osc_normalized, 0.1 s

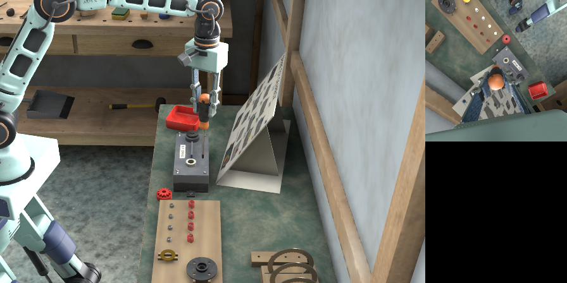R 516 220 286, -1 0 -100, -97 24 1, 32. Base. Camera 799 -1054 1051, -16 81 -56, 98 22 3

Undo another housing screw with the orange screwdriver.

[0.016, 0.000, -0.003, 0.001, 0.005, -0.292, 1.00, 0.000, 0.000, 0.000]
